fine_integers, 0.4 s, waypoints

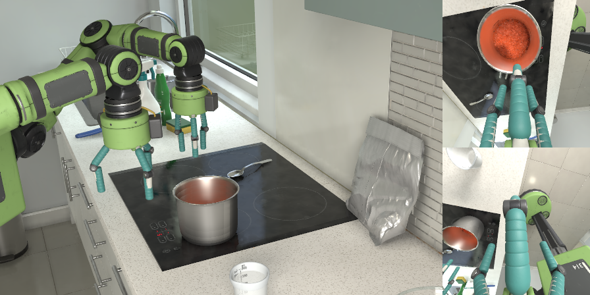R 474 51 256, 0 0 -100, 0 -100 0, 102. L 433 377 205, -1 0 -100, -44 -90 1, 44. Camera 1026 -760 710, -39 84 -37, 92 39 -6
47437,5069,25566,31415,-11,35,10193,43344,37742,20473,30540,-7071,-192,4435

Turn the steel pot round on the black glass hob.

47435,5073,25561,31417,-9,4,10197,51936,39952,16555,29335,-11274,71,3841
